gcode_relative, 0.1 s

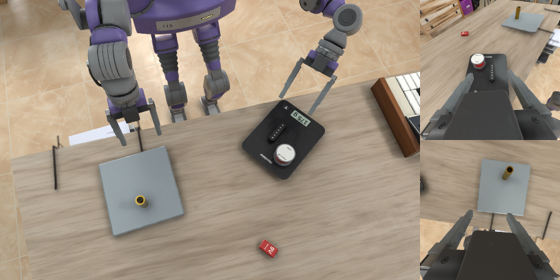R 479 -250 156, 25 0 -97, 2 -100 1, 80. L 495 182 126, 47 -62 -63, -79 -61 0, 80. Camera 841 -186 900, -37 12 -92, 30 95 1

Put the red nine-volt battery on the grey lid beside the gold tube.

T1 G91 G1 X19.1 Y12.6 Z-6.1 A0.0 B-2.0 C2.2 S52.0
T2 G91 G1 X-0.1 Y0.5 Z1.0 A0.0 B-0.2 C0.1 S80.0
